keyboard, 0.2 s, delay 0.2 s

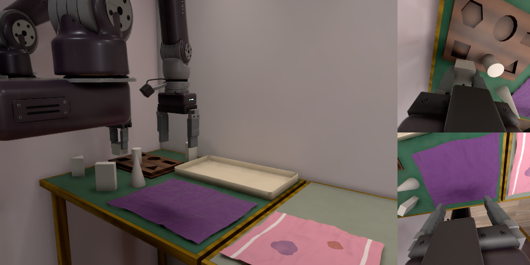R -56 167 767, 0 100 0, 77 0 -64, 94. L -314 271 1149, 0 100 -1, 86 -1 -52, 43. Base. Camera 361, 0 19 98, 100 0 0

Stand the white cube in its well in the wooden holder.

L> d1 f10 w8 e2 x10
